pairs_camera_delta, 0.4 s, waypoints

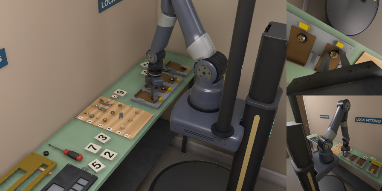R 53 1 1729, -2 83 56, 28 54 -79, 32. Base. Camera 1008, 2 -82 -57

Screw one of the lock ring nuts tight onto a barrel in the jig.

position x=+0 y=+0 z=+0 rotation rx=+0.9 ry=-44.7 rz=-30.2 | base forward=+0 left=+0 turn_left=+0.0
